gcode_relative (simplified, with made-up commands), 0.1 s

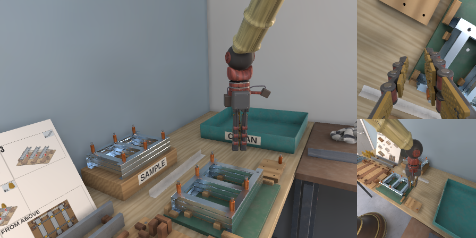R 333 -621 106, 1 1 -100, -15 99 1, 26. Base. Camera 341 145 431, 23 -93 -30, -97 -22 -7

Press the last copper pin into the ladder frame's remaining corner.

G91 G1 X-20.3 Y-8.3 Z-2.3 A0.0 B0.0 C0.0 S27.0
